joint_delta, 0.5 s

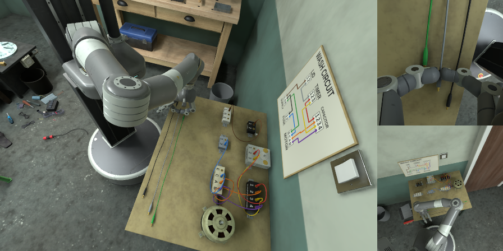R joints 19 79 73 132 120 -97 103, 340 217 20, 2 -20 -98, -79 -60 10, 0, tips 0 -13 157, 30 112 167, 0 10 160, -30 113 167. Torso joints 776. Base. Camera 706 -200 760, -31 45 -84, 71 70 11

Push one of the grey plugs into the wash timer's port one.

R506477529505540489499500t500504497i500486508m500491495r500486508 B500500500
